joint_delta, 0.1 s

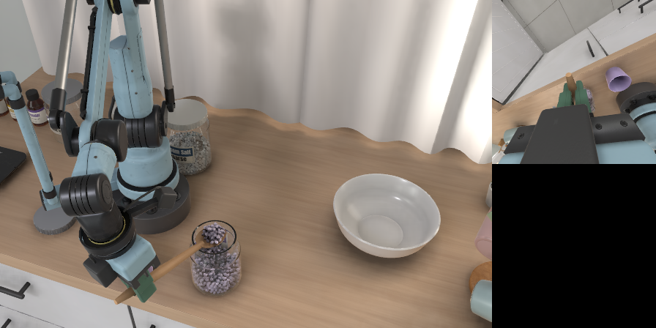R joints 24 -2 116 9 95 41, 287 -91 138, -1 17 -98, -90 -43 -6, 10. Camera 752 -139 769, -68 32 -66, 43 90 0

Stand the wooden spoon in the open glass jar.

R500500500501501500490
